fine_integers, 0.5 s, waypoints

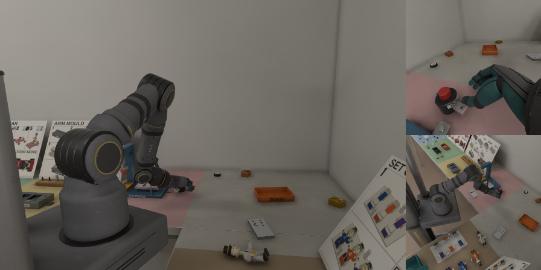R 552 112 36, 71 28 -65, 36 -93 0, 28, tips 12 19 104, 18 60 105, 3 60 105. Base. Camera -289 -464 443, 85 49 -19, 49 -87 -2
55183,11225,3607,-26715,-4953,-12349,2802,1235,1911,10439,1802,5975,10531,323,5972,10486,0,0,0

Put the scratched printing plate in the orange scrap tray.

54483,11272,7223,-26667,-4981,-12465,3946,1225,1029,10450,1806,6823,10534,322,6811,10489,24,-7,0
